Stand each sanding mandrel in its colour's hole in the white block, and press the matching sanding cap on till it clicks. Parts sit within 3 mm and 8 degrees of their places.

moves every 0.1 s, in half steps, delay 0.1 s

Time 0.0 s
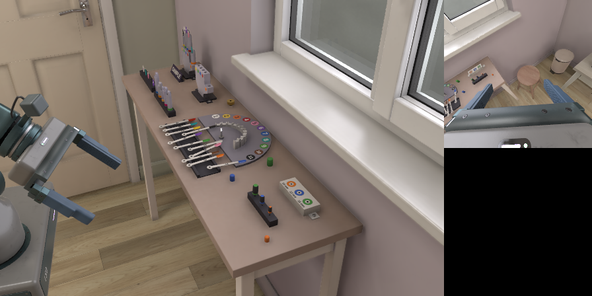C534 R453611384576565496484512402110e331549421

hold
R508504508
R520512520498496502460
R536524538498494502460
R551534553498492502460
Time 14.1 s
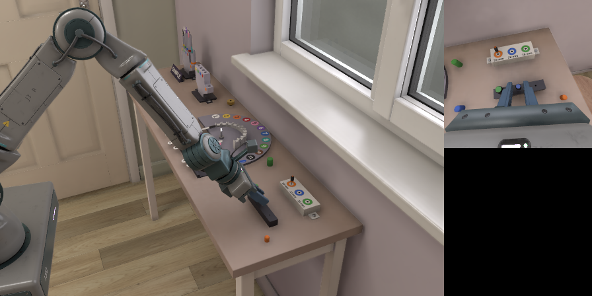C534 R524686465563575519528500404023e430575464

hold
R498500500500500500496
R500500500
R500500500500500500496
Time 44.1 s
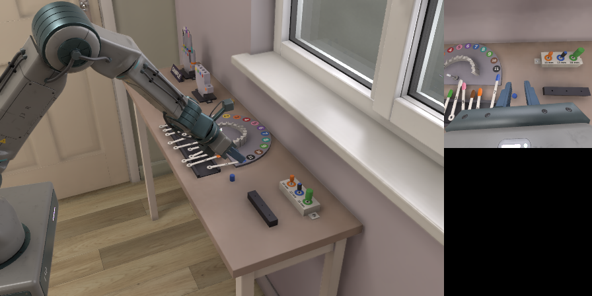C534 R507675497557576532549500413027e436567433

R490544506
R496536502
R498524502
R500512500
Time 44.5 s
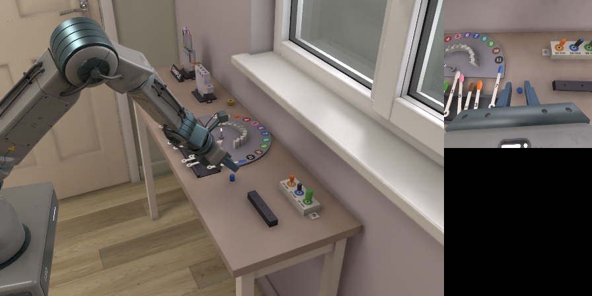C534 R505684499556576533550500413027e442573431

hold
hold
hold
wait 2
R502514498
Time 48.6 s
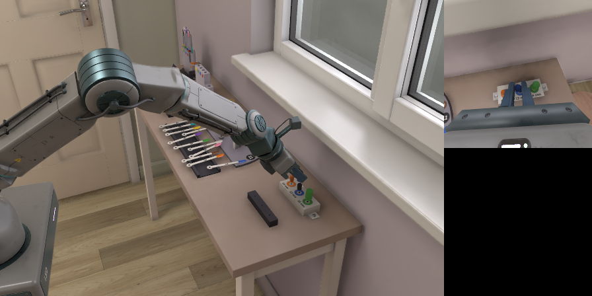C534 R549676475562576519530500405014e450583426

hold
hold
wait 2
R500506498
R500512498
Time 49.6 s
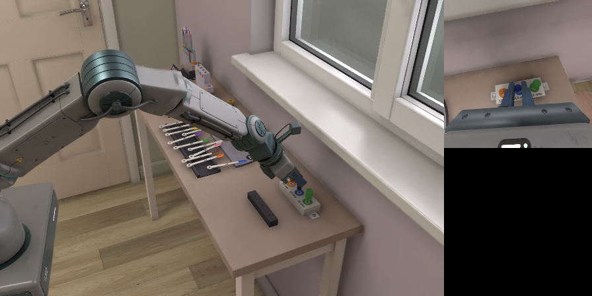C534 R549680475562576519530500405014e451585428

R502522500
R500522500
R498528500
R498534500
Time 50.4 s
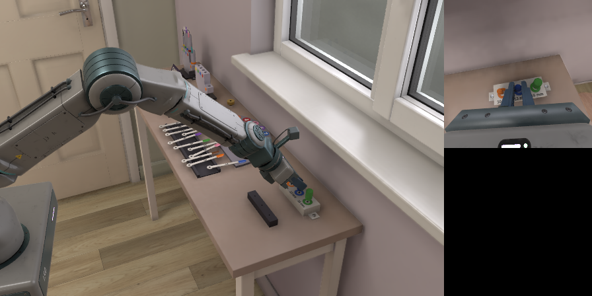C534 R550682475564574520530500405014e451585432

R500506500498500506510
R500502500
hold
hold
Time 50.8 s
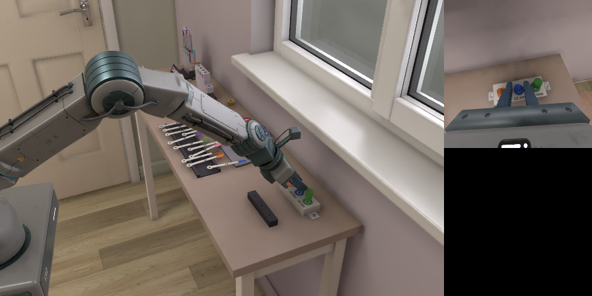C534 R550683476562576519530500405024e452586429

R498496498
R500484500
R498464500
R486444496
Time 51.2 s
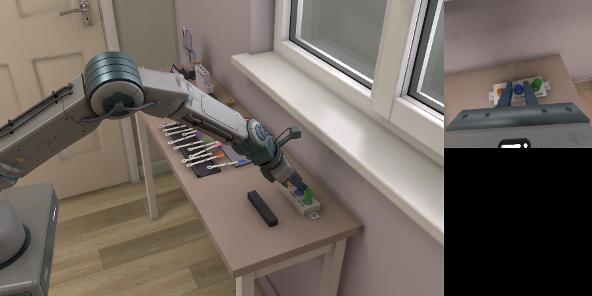C534 R550679476562576519530500405024e451585427

R474438490502500498536
R466456490502500496500
R464482488
R464498488500500498500
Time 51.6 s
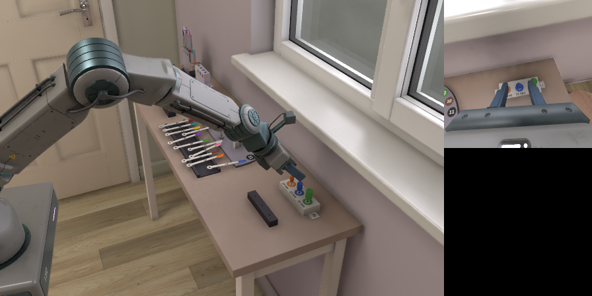C534 R544670474563575520530500405060e444575426

R464498486500500496500e463464542
R460498489e464466538
R454500487500502498500e478474486
R450500483502502498500e491484438
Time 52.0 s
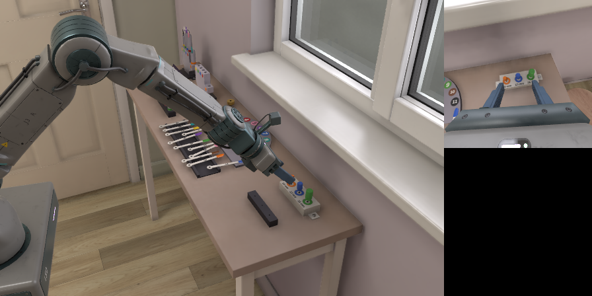C534 R536669471565574520530500405060e437568430

R450496481504500494500e493486424
R446494483e489486434
R436496483502500494500e481484436
R432496479502500494500e477486442
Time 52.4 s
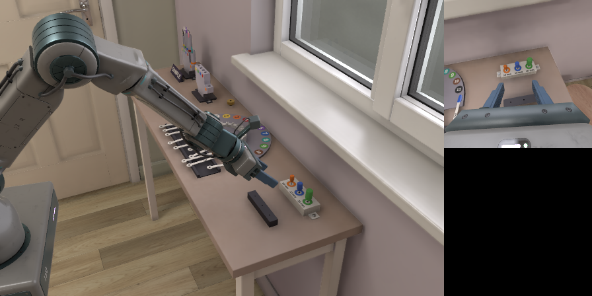C534 R525669468567571521529500404060e435565415

R444496483502500494500
R464498488
R484500494
hold
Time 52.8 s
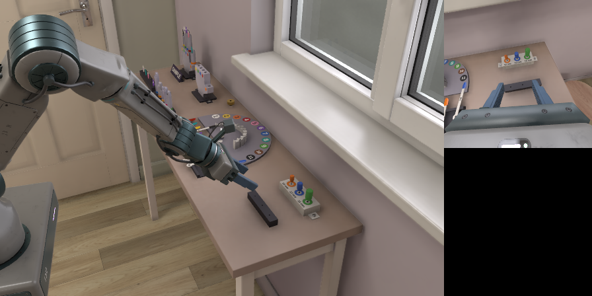C534 R514668464570569521529500404060e432563409

R500500500
hold
hold
hold
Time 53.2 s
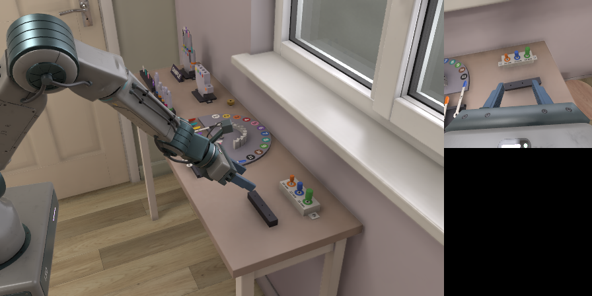C534 R514668464569569521529500404060e432563409

hold
hold
hold
hold
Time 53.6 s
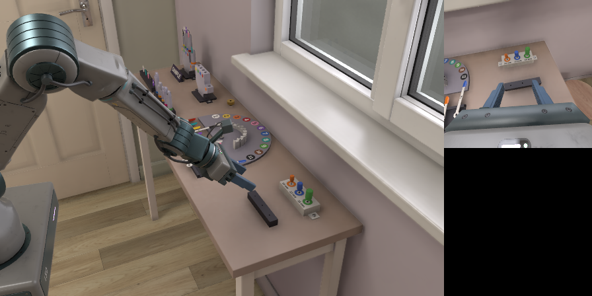C534 R514668464569569521529500404060e432563409

done
